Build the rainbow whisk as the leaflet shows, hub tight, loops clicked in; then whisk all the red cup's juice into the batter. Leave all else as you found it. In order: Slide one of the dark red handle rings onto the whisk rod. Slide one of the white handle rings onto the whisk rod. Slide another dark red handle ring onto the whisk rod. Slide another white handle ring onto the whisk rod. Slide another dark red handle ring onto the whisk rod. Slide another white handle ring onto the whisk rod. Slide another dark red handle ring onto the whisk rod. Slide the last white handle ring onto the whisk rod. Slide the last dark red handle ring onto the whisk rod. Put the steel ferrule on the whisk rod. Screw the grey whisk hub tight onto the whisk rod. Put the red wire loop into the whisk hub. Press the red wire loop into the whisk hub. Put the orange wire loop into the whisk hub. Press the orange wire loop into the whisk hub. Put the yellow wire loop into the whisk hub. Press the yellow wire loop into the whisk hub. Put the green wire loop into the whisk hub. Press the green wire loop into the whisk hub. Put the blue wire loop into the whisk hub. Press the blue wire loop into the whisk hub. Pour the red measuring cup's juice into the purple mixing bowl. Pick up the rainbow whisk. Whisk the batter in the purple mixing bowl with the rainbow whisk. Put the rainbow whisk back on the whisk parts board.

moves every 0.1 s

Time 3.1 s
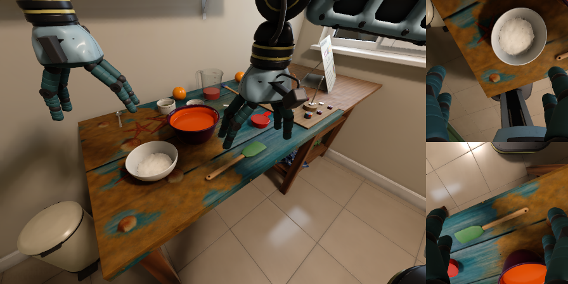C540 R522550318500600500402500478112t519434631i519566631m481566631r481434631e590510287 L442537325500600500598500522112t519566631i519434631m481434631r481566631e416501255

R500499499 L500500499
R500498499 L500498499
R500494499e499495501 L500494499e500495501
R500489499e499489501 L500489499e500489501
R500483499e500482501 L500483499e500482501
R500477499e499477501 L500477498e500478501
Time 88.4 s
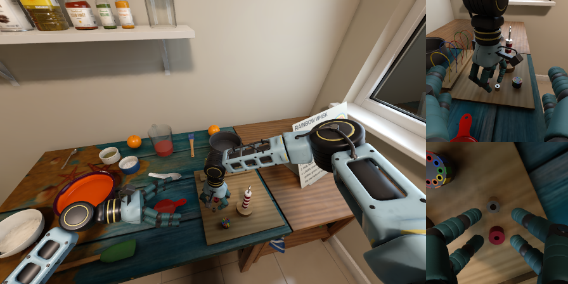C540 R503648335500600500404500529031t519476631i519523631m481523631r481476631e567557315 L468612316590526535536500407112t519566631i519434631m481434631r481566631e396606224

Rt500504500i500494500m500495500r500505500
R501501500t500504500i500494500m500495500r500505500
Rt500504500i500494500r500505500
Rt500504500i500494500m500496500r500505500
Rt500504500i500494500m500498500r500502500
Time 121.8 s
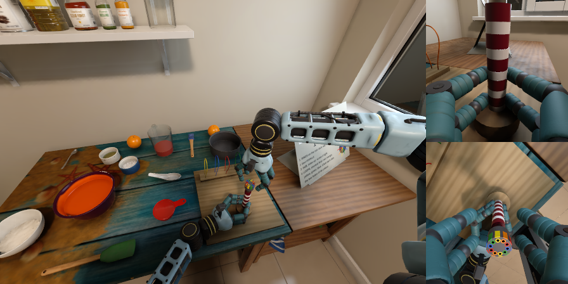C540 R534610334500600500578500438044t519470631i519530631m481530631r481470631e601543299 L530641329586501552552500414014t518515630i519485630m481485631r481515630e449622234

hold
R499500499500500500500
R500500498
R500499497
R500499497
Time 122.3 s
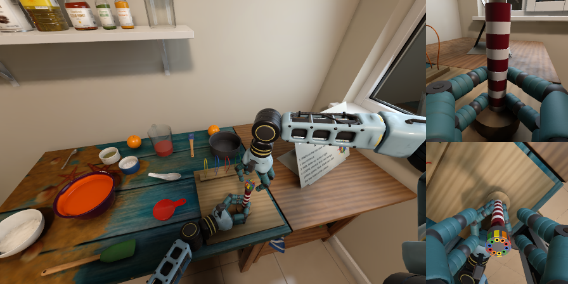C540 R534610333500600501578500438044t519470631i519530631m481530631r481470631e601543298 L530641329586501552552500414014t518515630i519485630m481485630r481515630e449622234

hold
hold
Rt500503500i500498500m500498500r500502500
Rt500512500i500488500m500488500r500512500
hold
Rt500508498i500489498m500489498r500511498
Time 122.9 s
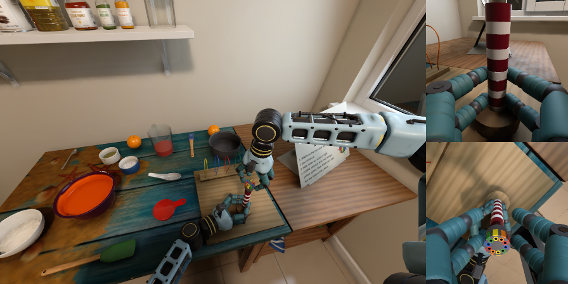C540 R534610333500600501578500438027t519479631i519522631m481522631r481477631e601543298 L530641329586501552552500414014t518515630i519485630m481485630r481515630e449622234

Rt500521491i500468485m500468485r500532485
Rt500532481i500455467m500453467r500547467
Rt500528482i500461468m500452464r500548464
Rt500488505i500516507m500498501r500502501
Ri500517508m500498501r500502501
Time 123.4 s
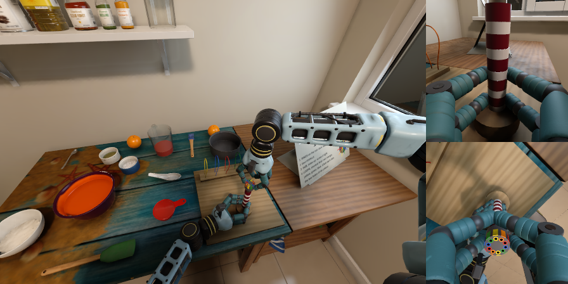C540 R534610333500600501578500438000t519492626i519503624m481520631r481480631e601543298 L530641329586501552552500414014t518515630i519485630m481485630r481515630e449622234

R500499499t500488505i500517507m500497501r500503501
Rt500494502m500495500r500505500
R501500497500514500500t500499501i500504501m500494499r500506499
R503500495500532500500m500493499r500507499
R504501492500550500500m500493498r500508498e504499496 Lt501464477
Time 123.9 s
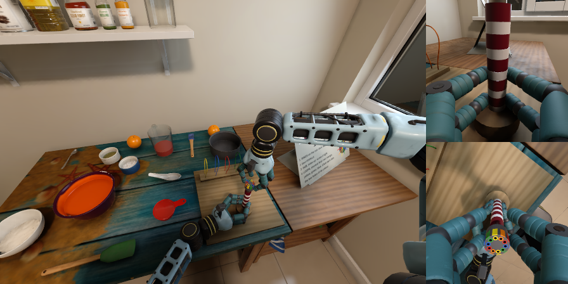C540 R535610332500600501568500426022t519481631i519519631m481521632r481478632e602543298 L530641329586501552552500414014t518515630i519485630m481485630r481515630e449622234

R504501490500561500500m500492498e505498495
R503500489500566500500t500501500i500499501r500509498e503497496
R501500489499568500500i500499500m500492497r500510497e503499497
R498500489499568500500m500491497e501499499
R496501489499568500500r500511497e499498500
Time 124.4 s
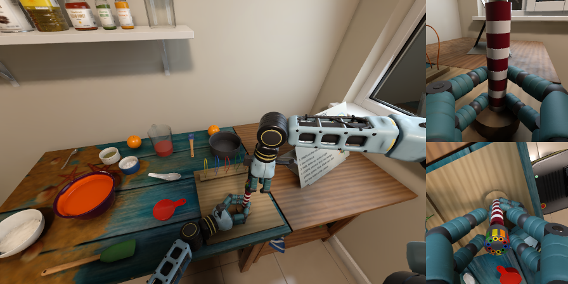C540 R536610328500600500476500403020t519482631i519518631m481521632r481479632e604542296 L530642329586501552552500414014t520515630i519485630m481485630r481515630e449622234

R494500490500568500500m500490497r500511496e496497502
R492500491500569500500m500489497r500512496e496497503
R491500493500569500500m500489496r500512496e493497505
R490500495499569500500m500488496r500513496e494496505
R489500497499568500500m500487496e492496506
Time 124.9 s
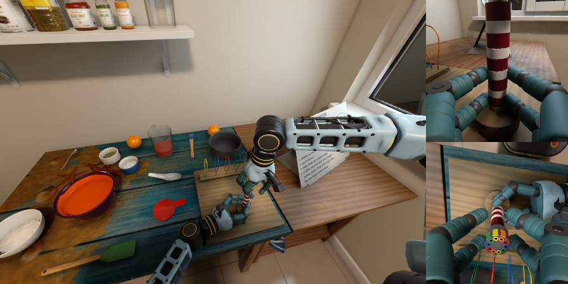C540 R533610325500600500404500473020t519482631i519518631m481521632r481479632e602541297 L530642329586501552552500414014t520515630i519485630m481485630r481515630e449622234

R488500499500568500500m500487496r500514495e491495507
R489500502500568500500m500486495e492495506
R490500504500569500500e491495506
R491500505500569501500m500485495r500515495e491495505
R492500507500569500500m500484495e492495505
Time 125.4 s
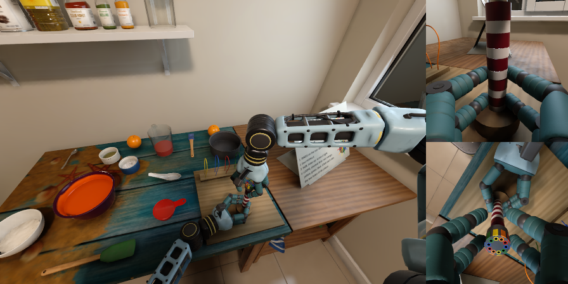C540 R528610326500600499429500570020t519482631i519518631m481521632r481480632e598538300 L530641329586501552552500414014t520515630i519485630m481485630r481515630e449622234

R494500509500568500500r500516495e492496505
R496500510501568500500m500483495e493496504
R499500510501568500500m500483494r500516494e496497502
R501500509501568500500m500482494r500517494e497497501
R503500509500569500500e499497500
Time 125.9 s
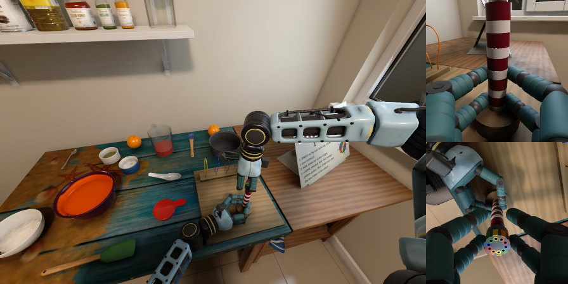C540 R527610330500600500526500597020t519482631i519518631m481521632r481480632e595536301 L530641329586501552552500414014t520515630i519485630m481485630r481515630e449622234

R505500508500569500500m500481494r500518494e500497499
R507500507500569500500m500481493e502497498
R509500505500568500500m500480493r500519493e503498497
R509500503500564500500e504497496
R509500501500558500500m500479493
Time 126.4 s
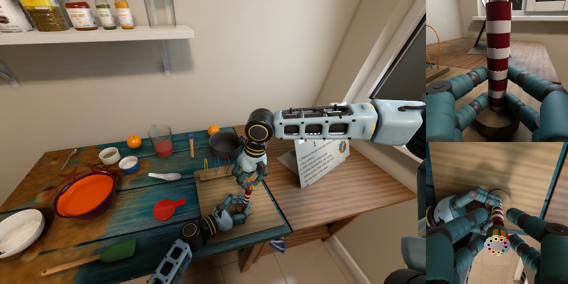C540 R530611334500600500597500526020t519482631i519518631m481521632r481480632e596535300 L530642329586501551551500414014t520515630i519485630m481485630r481515630e449622234

R506500500500542499500r500520493
R503500499500523499500m500479492
Rm500478492r500521492
hold
Rm500477491r500522492
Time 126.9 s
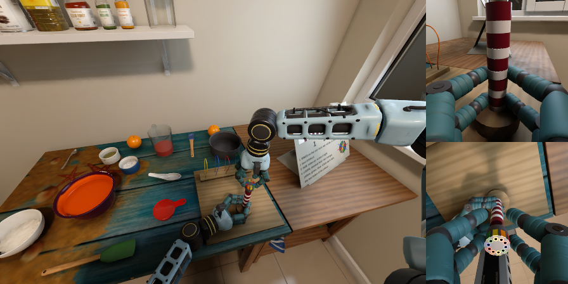C540 R532611334500600499599500489020t519482631i519518631m481520632r481480632e597535299 L530642329586501551551500414014t520515630i519485630m481485630r481515630e449622234

hold
hold
Rm500476491r500523491
Rt500493500i500507500m500483492r500516493
Rt500487500i500513500m500490494r500510494
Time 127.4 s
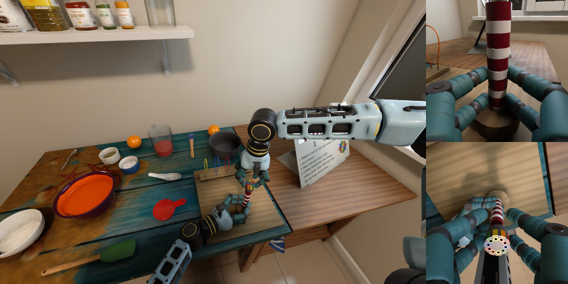C540 R532611334500600499599500489022t519481631i519519631m481520632r481479632e597535299 L530642329586501552552500414014t520515630i519485630m481485630r481515630e449622234

Rm500492494r500508494
Ri500507500m500493495r500506495
Rm500495497r500505497
Rm500497498r500504498 Lt498464477r500449445
R499498499500495500500m500498499r500502499
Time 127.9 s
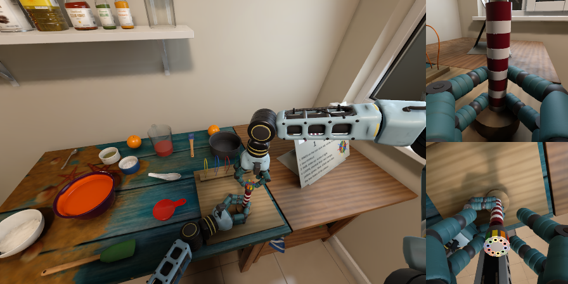C540 R532611334500600500599500489044t519469631i519530631m481521629r481478629e597535299 L530641329586501552552500414014t519515630i519486630m481485630r481515630e449622234

R496498499500479500500m500500499r500501500
R493498499500460500500m500501500r500499500
R490499497500445500500m500503501r500498501e494502505
R490500496500437500500m500504502r500497501e495500504
R491500494500433500500m500506502r500494502e497501503
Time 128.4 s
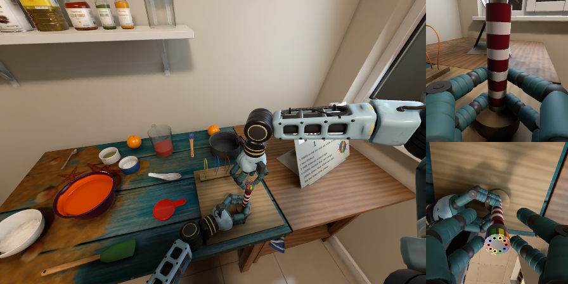C540 R529610333500600500588500547045t519469631i519530631m481524629r481476629e595536301 L530641329586501552552500414014t517516630i519486630m481485630r481515630e449622234

R492499492500432501500m500506502r500494502e498502502
R493499490500431501500r500495501e500503501
R495500489500431501500e502504500
R498500489500431500500e503504499
R501500488500432500500m500501500e504504498
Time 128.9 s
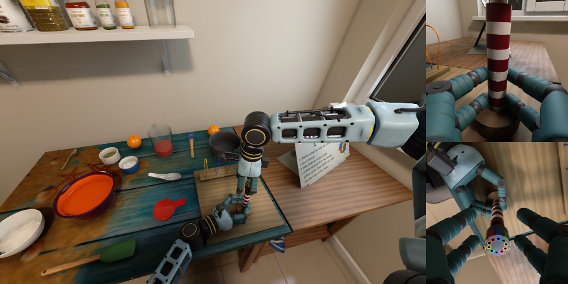C540 R527611329500600500502500600045t519469631i519530631m481530631r481470631e595537301 L530641329586501552552500414014t517516630i519486630m481485630r481515630e449622234

R503499489500432500500e506504497
R504499490500431500500e508505496
R506499491500431500500e508505495
R508500492500431500500e509505494
R509500495500432500500e509505494
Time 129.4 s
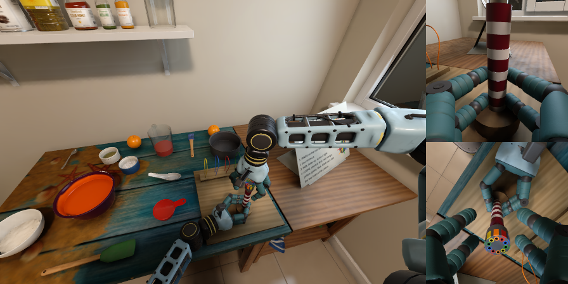C540 R528610325500600500420500559045t519469631i519530631m481530631r481470631e599539299 L530641329586501552552500414014t517516630i519486630m481485630r481515630e449622234

R510500497500432499500e510505494
R510499499500432499500e507504495
R510499501500431499500
R509499503500431500500
R509500505500431500500
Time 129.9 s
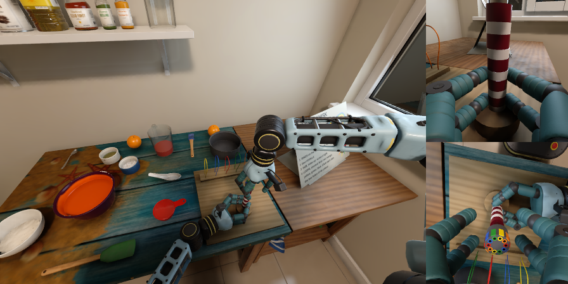C540 R534610325500600500413500450045t519469631i519530631m481530631r481470631e603541296 L530641329586501552552500414014t517516630i519486630m481485630r481515630e449622234

R507500507500431500500e502501498
R505500509500431499500
R502499510501431499500
R500499510501432500500
R498499510500432500500e497502504
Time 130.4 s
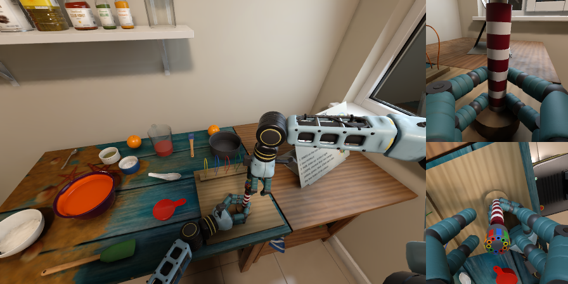C540 R536610329500600500501500400045t519469631i519530631m481530631r481470631e603543296 L530641329586501552552500414014t517516630i519486630m481485630r481515630e449622234

R497499509500433500500e494498505
R495499508501437500500
R494500506501446500500
R496500503501465500500 Lt502464477i500550445
hold
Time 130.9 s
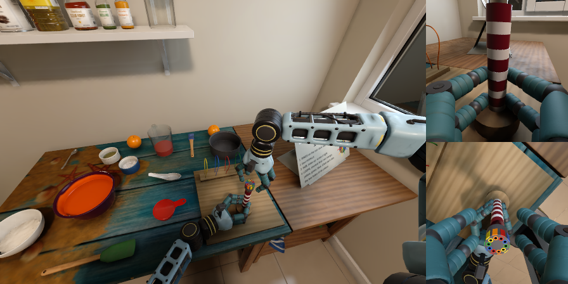C540 R534610333500600500578500437045t519469631i519530631m481530631r481470631e601543298 L530641329586501552552500414014t518516630i519486630m481485630r481515630e449622234

hold
hold
hold
hold
hold
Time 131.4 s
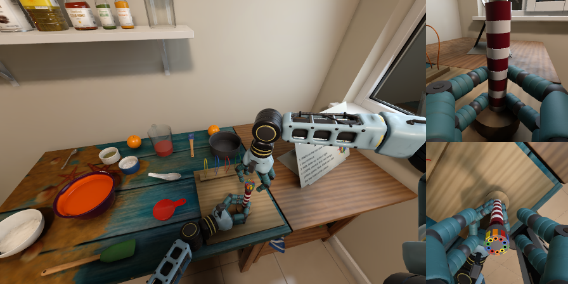C540 R534610333500600501580500440045t519469631i519530631m481530631r481470631e601543298 L530641329586501552552500414014t520516630i519486630m481485630r481515630e449622234

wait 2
Rt500503500i500498500m500497500r500502500
Rt500512500i500488500m500488500r500512500
Rt500512500m500488500
Rt500507498i500489498m500489497r500511498 Lt498464477
Rt500521491i500469485m500468485r500532485
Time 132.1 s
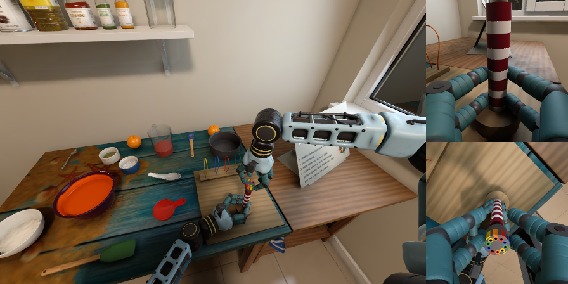C540 R534610333500600501580500440020t519481630i519518630m481521631r481478631e601543298 L530641329586501552552500414014t519516630i519486630m481485630r481515630e449622234

Rt500532481i500455467m500452466r500548466
Rt500530481i500460466m500451461r500549461
Rt500487506i500518508m500500501r500500501
Rt500488506i500518508m500499501r500502501
R499500500m500498501r500503501
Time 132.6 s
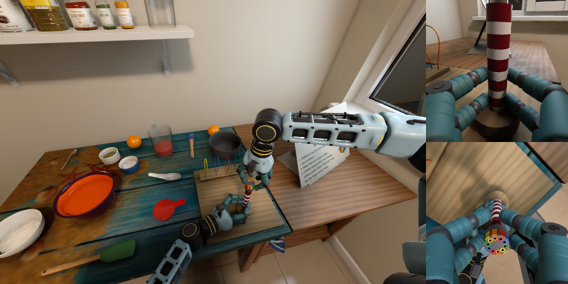C540 R534610333500600501580500440014t519483630i519513629m481521632r481478632e601543298 L530641329586501552552500414014t518516630i519486630m481485630r481515630e449622234

Rm500496500r500506500
R501500498500514500500i500503501m500495499
R503500495500533500500m500494499r500507499
R504500493500550500500m500493499e504498496
R504500491500561500500m500492498r500508498e503497496
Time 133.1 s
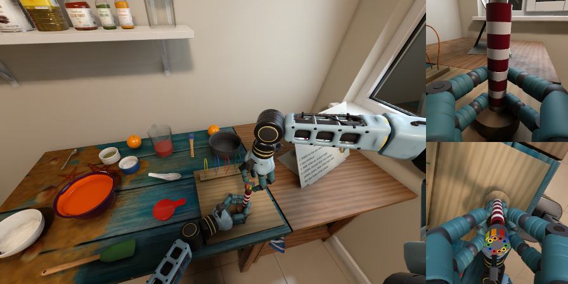C540 R535610332500600500549500413022t519481631i519519631m481521632r481479632e602543297 L530641329586501552552500414014t518516630i519486630m481485630r481515630e449622234

R503500490500566500500t500501500e503497496
R501500488499568500500i500499500m500491497r500509497e502498497
R498500488499569500500
R496500489499569500500m500490497r500510497
R494500490500569500500m500490497r500510497
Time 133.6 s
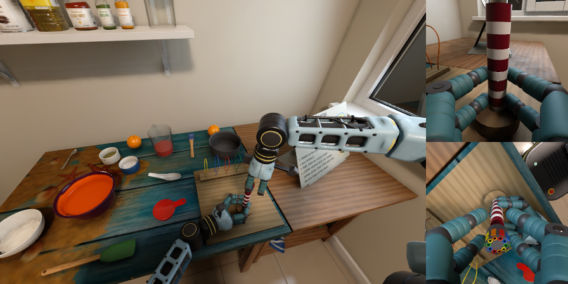C540 R535610327500600500449500414020t519482631i519518631m481521632r481479632e603542296 L530641329586501552552500414014t518516630i519486630m481485630r481515630e449622234

R492500491500569500500m500489497r500511497e495496503
R491500493500569500500m500489496r500511496e494494504
R490500495499569500500m500488496r500512496e493494505
R489500497499569500500e490495507
R488500499500569500500m500487496r500512496e490495507
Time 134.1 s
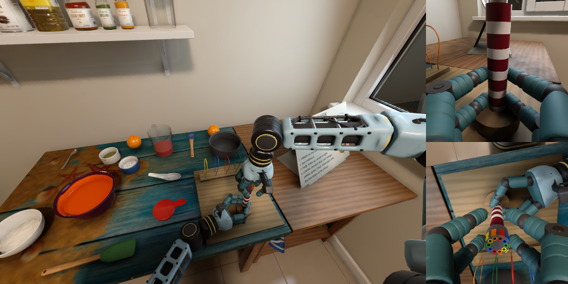C540 R531610325500600499400500503020t519482631i519518631m481521632r481479632e601540298 L530641329586501552552500414014t518516630i519486630m481485630r481515630e449622235

R489500502500569500500r500513496e490495507
R490500504500569500500m500486495r500513495e492496506
R491500506500569500500r500514495e491496506
R492500507500569500500m500485495e492495505
R494500509501569500500m500485495r500515495e494496504
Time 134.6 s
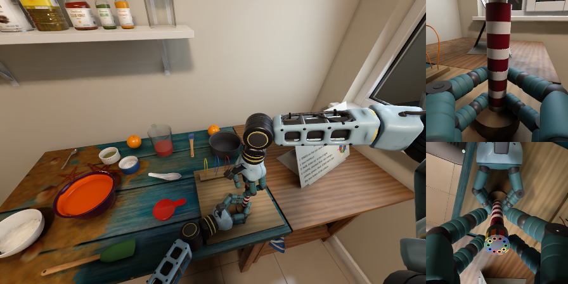C540 R527610327500600499454501589020t519482631i519518631m481521632r481479632e597538301 L530641329586501552552500414014t518516630i519486630m481485630r481515630e449622234

R496500510501569500500e495496503
R499500510501569500500m500484495r500516495e495496502
R501500510500569500500m500484494r500516494e497496501
R503500509500569500500m500483494e499497500
R505500508500568500500r500517494e500497499
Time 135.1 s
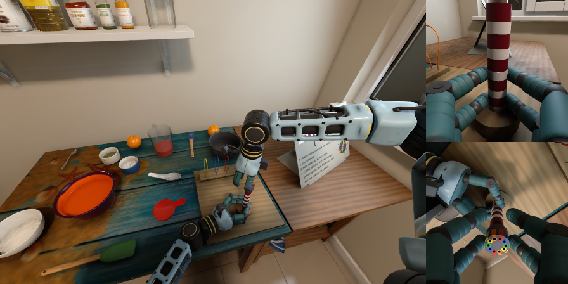C540 R527610331500600499546500589020t519482631i519518631m481520632r481480631e595536302 L530641329586501552552500414014t518516630i519486630m481485630r481515630e449622234

R507500507501568500500e501497498
R508500505501568500500m500482494r500518494e504497496
R509500503501565500500e505498496
R509500501500559500500m500481493r500519493e505498496
R506500500500543500500
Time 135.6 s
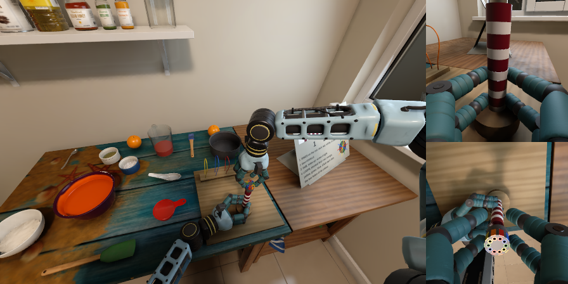C540 R531611334500600500600500501020t519482631i519518631m481520632r481480631e596535300 L530642329586501552552500414014t518516630i519486630m481485630r481515630e449622234

R503500500m500480493
R501500499500508499500r500520493
hold
Rm500479492r500521493
Rr500521492
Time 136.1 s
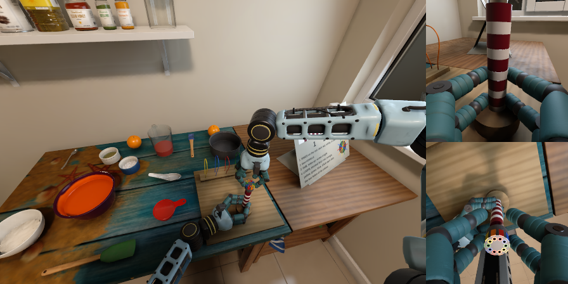C540 R532611334500600500599500488020t519482631i519518631m481520632r481480632e597535300 L530642329586501552552500414014t518516630i519486630m481485630r481515630e449622234

hold
Rt500497500i500503500m500481492r500519492
R499500500t500488500i500513501m500491495r500509495
Rt500488500m500493495r500507495
Ri500509500m500495495r500505496
Rm500496497r500504497
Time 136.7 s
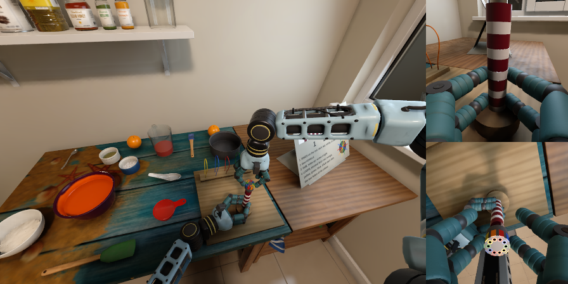C540 R532611334500600500599500488044t519470631i519530631m481521629r481479629e596535300 L530642329586501552552500414014t518516630i519486630m481485630r481515630e449622234

Rm500498498r500502498
Rm500500499r500500499
Rm500501500r500499500
Rm500502501r500497501
R497499499500487500500m500504501r500496501
R494499499500468500500m500506502r500494502
R491499497500449500500m500506502r500494502
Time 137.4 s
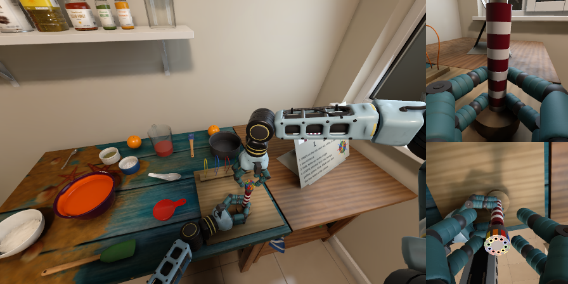C540 R531611334500600500599500512045t519469631i519530631m481526630r481473630e596535300 L530642329586501552552500414014t518516630i519486630m481485630r481515630e449622234

R490500496500439500500m500505501e495502504 Lt502464477i499550446r499449444
R490500494500434501500m500503501e496501503
R492499492500432501500r500498500e497501502
R493499491500431500500e499504502
R495499489500431500500e500504501
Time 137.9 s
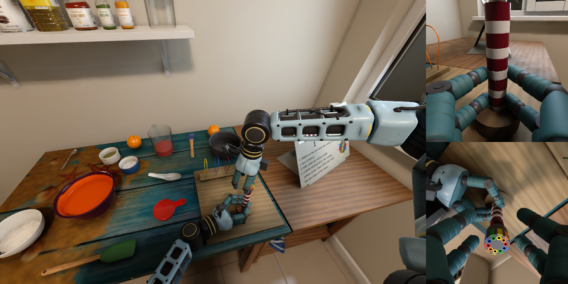C540 R527610331500600500542500591045t519469631i519530631m481530631r481470631e595536301 L530642329586501552552500414014t520516630i519486630m481485630r481515630e449622234

R497500489500432500500e502504500
R499499488500432500500e504503498 Lt498464477
R502500489500432500500e506504497
R504500489500431500500e507505496
R506500490499431500500e509505495
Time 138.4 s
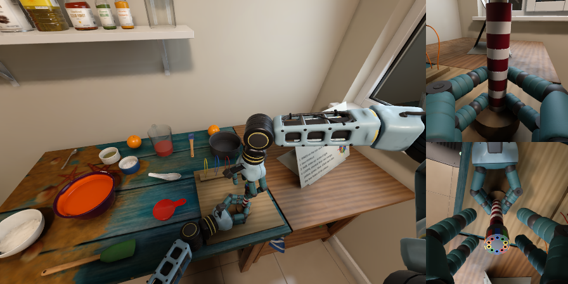C540 R528610327500600500441500581045t519469631i519530631m481530631r481469631e597538300 L530641329586501552552500414014t519516630i519486630m481485630r481515630e449622234

R507499492499431500500e509506495
R508499494500431500500e509504494
R509500496500432500500
R510500498500432499500
R510500500500432499500
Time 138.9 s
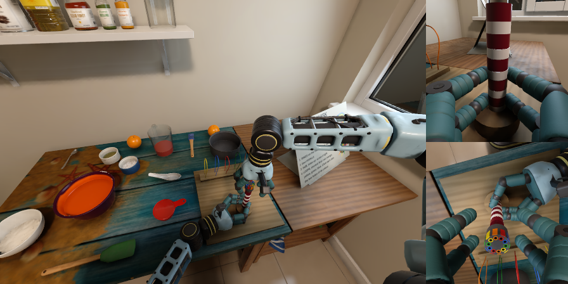C540 R532610325500600500401500489045t519469631i519530631m481530631r481469631e601540298 L530641329586501552552500414014t518516630i519486630m481485630r481515630e449622234

R510499503500431500500e506503495
R509499504500431500500e506501495
R508499507500431500500e504502497
R506499508501431500500e501502499
R503500509501431500500
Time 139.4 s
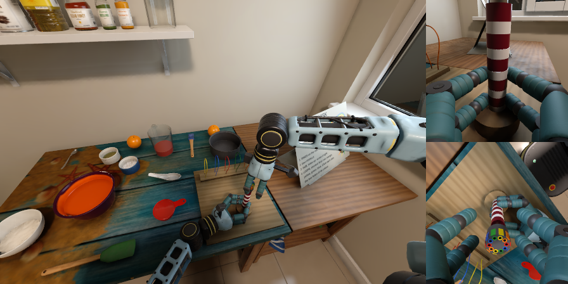C540 R536610328500600500461500408045t519469631i519530631m481530631r481469631e603542296 L530641329586501552552500414014t518516630i519486630m481485630r481515630e449622234

R501500509501431500500
R499500510501432499500
R497499510501432499500e495500505
R495499509500435500500e493498506
R495499507500441500500e494498505
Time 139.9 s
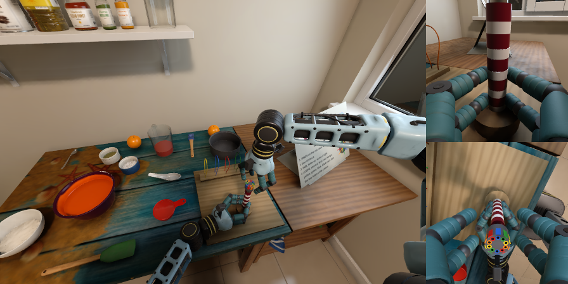C540 R535610332500600500559500420045t519469631i519530631m481530631r481469631e602543297 L530642329586501552552500414014t518516630i519486630m481485630r481515630e449622234

R495499504500458500500
R497499501501477500500
hold
hold
hold
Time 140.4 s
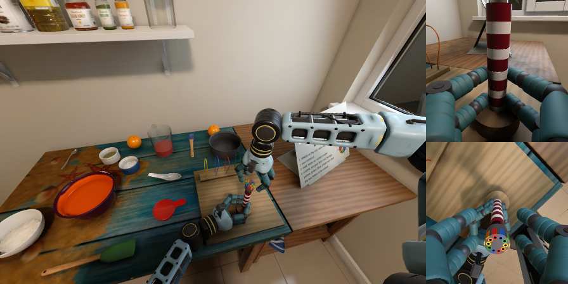C540 R534610333500600500580500440045t519469631i519530631m481530631r481469631e601543298 L530642329586501552552500414014t518516630i519486630m481485630r481515630e449622234

hold
hold
hold
hold
hold
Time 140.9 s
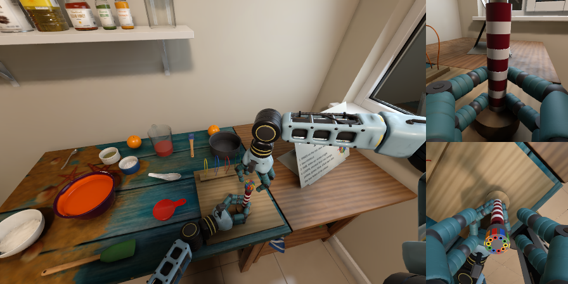C540 R534610333500600500580500440045t519469631i519530631m481530631r481469631e601543298 L530642329586501552552500414014t518516630i519486630m481485630r481515630e449622234

hold
hold
hold
hold
hold
